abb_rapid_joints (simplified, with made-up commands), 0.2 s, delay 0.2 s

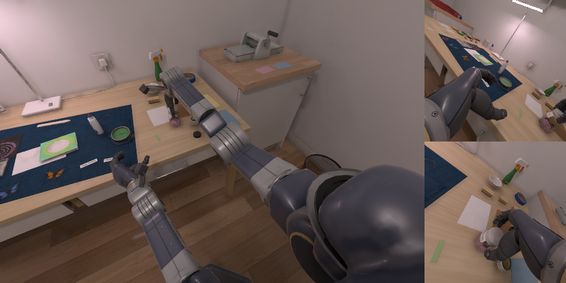R joints 2 74 -23 29 11 -63 21, 773 -171 90, 3 2 -100, 99 -16 3, 68, tips 15 6 124, 24 88 125, 6 88 125, -10 40 66, -22 39 59. L joints -92 58 108 94 -47 3 63, 575 36 81, 86 -41 -31, -47 -87 -14, 72, tips 15 -3 124, 24 -90 125, 7 -90 125, -10 -40 66, -22 -39 59. Torso joints 454. Camera 105 -38 566, 61 -32 -72, -46 -89 0
T_ROB_R: MoveAbsJ [1.8,73.8,-23.5,29.0,11.3,-63.5,20.6], v10, fine, tool0;
T_ROB_R: g_MoveTo 67.6;
T_ROB_R: Set_thumb [14.5,5.6,124.1];
T_ROB_R: Set_index [24.0,88.2,125.3];
T_ROB_R: Set_middle [6.0,88.2,125.2];
T_ROB_R: Set_ring [-10.0,39.9,65.9];
T_ROB_R: Set_little [-21.7,39.4,59.1];
T_ROB_L: MoveAbsJ [-91.9,58.4,107.7,94.1,-46.6,3.2,62.9], v10, fine, tool0;
T_ROB_L: g_MoveTo 72.3;
T_ROB_L: Set_thumb [15.0,-3.0,124.2];
T_ROB_L: Set_index [23.8,-90.2,125.0];
T_ROB_L: Set_middle [6.6,-90.3,124.9];
T_ROB_L: Set_ring [-9.7,-40.1,66.0];
T_ROB_L: Set_little [-21.7,-38.8,59.5];
Set_torso [454.0];

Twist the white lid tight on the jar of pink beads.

T_ROB_R: MoveAbsJ [1.9,73.9,-23.4,29.3,11.3,-63.9,20.6], v10, fine, tool0;
T_ROB_R: g_MoveTo 67.8;
T_ROB_R: Set_thumb [14.7,5.0,124.0];
T_ROB_R: Set_index [23.9,88.7,125.1];
T_ROB_R: Set_middle [6.0,88.6,125.2];
T_ROB_R: Set_ring [-10.1,39.9,65.6];
T_ROB_R: Set_little [-21.4,39.5,58.4];
T_ROB_L: g_MoveTo 72.0;
T_ROB_L: Set_thumb [14.9,-2.4,124.2];
T_ROB_L: Set_index [23.8,-90.2,125.1];
T_ROB_L: Set_middle [6.6,-90.2,124.8];
T_ROB_L: Set_ring [-9.8,-40.1,65.6];
T_ROB_L: Set_little [-21.5,-38.8,59.4];
